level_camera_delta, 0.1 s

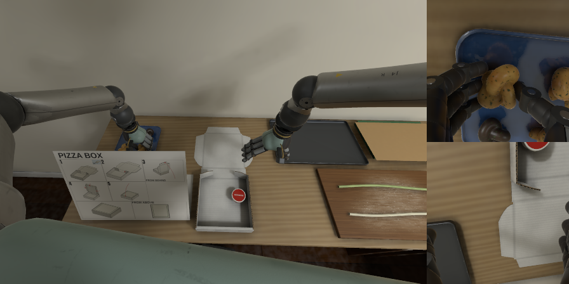R 197 586 351, -10 99 1, -99 -10 3, 126, tips 0 -82 141, 23 81 143, 0 81 143, -23 81 143. L -336 713 470, 0 100 1, -100 0 3, 30, tips 0 24 145, 23 -20 146, 0 -23 147, -23 -20 146. Base. Head 9 54. Camera 748, 0 82 58, 100 0 0

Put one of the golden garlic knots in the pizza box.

R500500500500500500500t500500500i500500500m500500500r500500500 L502463499500500500496t500498500i500500500m500503500r500500500 B500500500
